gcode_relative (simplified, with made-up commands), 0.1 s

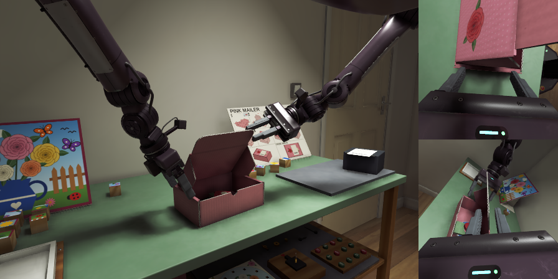R 447 -109 217, 19 94 -28, 74 4 67, 26. L 484 107 89, 4 -45 -89, -100 -6 -2, 90. Base. Camera -93 346 323, 85 -49 -17, -50 -86 -3

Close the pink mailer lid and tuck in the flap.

T1 G91 G1 X0.0 Y3.3 Z-1.3 A-0.2 B-0.2 C0.1 S0.0
T2 G91 G1 X0.0 Y-0.5 Z-3.4
